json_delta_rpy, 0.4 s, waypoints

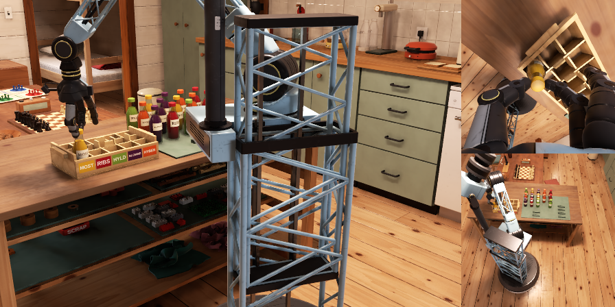R 425 549 965, 7 -2 -100, 93 -36 8, 23, tips 0 -25 175, 30 95 176, 0 21 177, -30 94 176. Base. Camera -1354 562 1464, 90 -28 -33, -30 -96 0

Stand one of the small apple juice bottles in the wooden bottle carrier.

{"arm": {"position": {"x": -0.6, "y": -1.9, "z": -2.0}, "rotation": {"roll": -0.2, "pitch": 0.0, "yaw": 0.0}, "grip": 0.17, "thumb": {"thumb_x": 0.0, "thumb_y": -1.9, "thumb_z": 0.1}, "index": {"index_x": 0.0, "index_y": -0.4, "index_z": 0.2}, "middle": {"middle_x": 0.0, "middle_y": 1.6, "middle_z": -0.7}, "ring": {"ring_x": 0.0, "ring_y": 0.6, "ring_z": 0.2}}, "base": {"forward": -0.2, "left": 0.0, "turn_left": -0.1}}
